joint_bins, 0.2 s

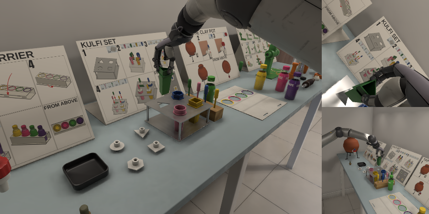R joints 120 20 -79 72 -93 56 122, 415 -627 198, 0 0 -100, 76 -65 0, 27, tips 13 16 104, 20 59 105, 6 53 105, -8 36 47. Torso joints 696. Base. Camera 389 27 399, 5 -89 -46, -100 -6 2

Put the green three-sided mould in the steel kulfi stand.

125 128 130 129 129 126 129 38 128 127 128 128 129 129 128 129 128 128 128 128 128 128 128 128
